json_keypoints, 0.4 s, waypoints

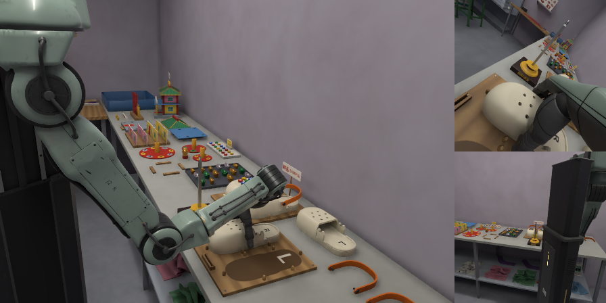R 177 525 52, 0 1 -100, -87 49 0, 111, tips 19 -8 149, 27 123 150, 5 120 150, -16 120 146. Base. Camera 689 -320 667, -53 78 -33, 82 57 4
{"arm": {"points": [176.2, 524.6, 172.4, 234.0, 493.6, 52.4, 119.3, 557.2, 52.4], "thumb": [18.9, -8.4, 148.6], "index": [26.9, 123.3, 149.6], "middle": [4.6, 120.5, 149.9], "ring": [-16.5, 120.3, 145.5]}, "base": [0.0, 0.0, 0.000]}

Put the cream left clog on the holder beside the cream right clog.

{"arm": {"points": [176.7, 524.9, 180.3, 234.6, 492.6, 60.1, 118.6, 558.7, 60.5], "thumb": [19.1, -10.3, 147.8], "index": [26.9, 123.0, 150.1], "middle": [4.7, 123.4, 149.8], "ring": [-16.5, 123.1, 145.4]}}
